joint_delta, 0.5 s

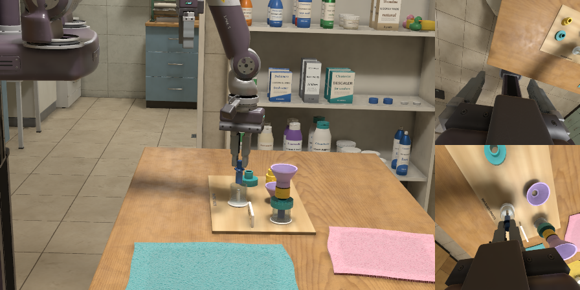R joints 9 50 27 81 -1 22 -76, 473 -255 114, -1 -1 -100, 93 -36 0, 12. L joints -8 15 9 119 0 37 8, 389 142 337, 0 0 -100, 0 -100 0, 94. Torso joints 911. Base. Camera 190 -1588 538, 16 95 -27, 99 -16 3

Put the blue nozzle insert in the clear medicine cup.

R503509502495514490485497 L500501500499500500500500 B500500500
